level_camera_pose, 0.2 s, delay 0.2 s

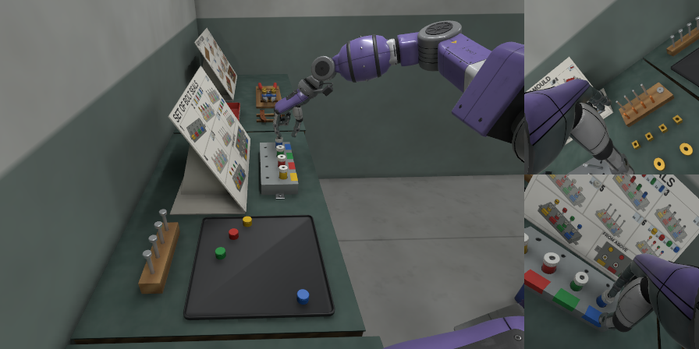R 72 434 919, 0 100 0, -100 0 -2, 18, tips 15 24 124, 15 70 126, 7 44 70, -10 41 64. L 99 284 89, 0 100 0, 100 0 1, 96, tips 15 12 123, 21 -106 124, 4 -106 125, -13 -107 122. Base. Camera 516, -1 54 84, 100 1 0
R518608480500600500400500498018t500500500i500500500m500500500r500500500 L525571272500600500600500501096t500500500i500500500m500500500r500500500 B500500500

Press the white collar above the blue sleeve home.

R518613480500600500400500498018i500499500m499500503r500500501
